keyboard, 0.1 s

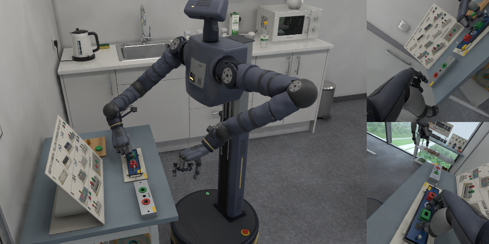R -260 858 1284, 25 97 6, 23 0 -97, 20, tips 15 23 124, 15 70 125, 6 44 68, -10 41 61, -21 39 55. L -9 775 1013, -22 94 -24, 96 26 14, 43, tips 15 -7 124, 15 -86 125, 6 -43 75, -10 -40 66, -21 -39 60. Base. Camera 897, -1 48 88, 100 2 0

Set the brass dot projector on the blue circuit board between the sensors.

R> ring 0 0 1 little -1 0 2
